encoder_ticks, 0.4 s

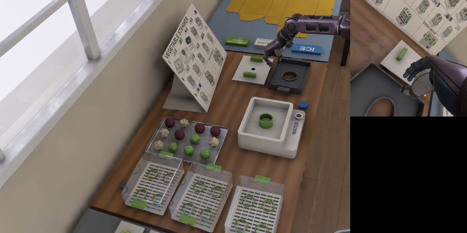R joints 95 36 -114 42 115 -52 -13, 658 -304 73, -15 -3 -99, 96 25 -16, 17, tips 13 24 105, 20 54 105, 5 54 105, -8 34 56, -18 33 50. Torso joints 628. Base. Camera 26 916 1057, 54 -51 -67, -76 -63 -13
3134,2459,756,2532,3354,1451,1898,17,13,24,105,20,54,105,5,54,105,-8,34,56,-18,33,50,628,0,0,2048

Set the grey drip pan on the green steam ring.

3121,2448,763,2498,3356,1447,1882,17,13,24,105,20,53,105,5,54,105,-8,34,56,-18,33,49,628,0,0,2048
